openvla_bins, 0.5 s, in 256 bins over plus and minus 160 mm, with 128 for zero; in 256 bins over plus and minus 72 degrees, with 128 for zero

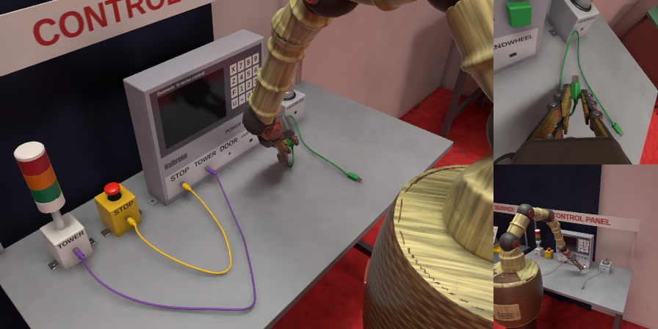R 131 -63 1330, 36 17 92, 87 -42 -27, 19. Base. Camera 1735, -2 -78 -63

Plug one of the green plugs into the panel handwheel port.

96 137 142 123 126 79 0 128 128 128
